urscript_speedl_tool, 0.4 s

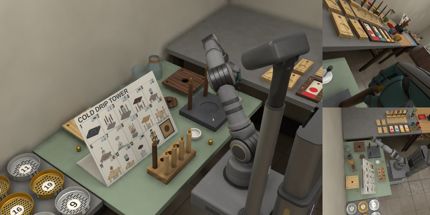R 306 1066 1484, 0 100 0, 96 0 -28, 12, tips 13 26 104, 20 51 105, 6 51 105. Base. Camera 1237, 0 63 77, 100 1 0

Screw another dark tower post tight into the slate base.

speedl(in_tool([-0.001, -0.001, 0.001, -0.01, -0.01, 0.77]), a=5)
rq_move(255)
set_thumb([0.000, -0.005, 0.003])
set_index([0.000, 0.003, 0.002])
set_middle([-0.002, 0.005, 0.003])
set_base([0.000, 0.000, 0.000])
